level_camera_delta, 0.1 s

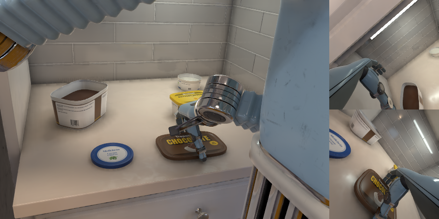R 95 373 654, 23 97 8, -27 -1 96, 108, tips 16 22 126, 25 153 126, 6 154 127, -11 147 123, -27 149 107. L -192 34 709, 0 100 0, 33 0 -94, 108, tips 16 -23 126, 25 -155 127, 7 -155 127, -11 -156 122, -28 -156 103. Camera 1284, 3 41 91, 100 -7 0

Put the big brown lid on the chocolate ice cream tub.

R500485500500500500491t500505501i500490502m500496501r500499500l500499500 L500500500
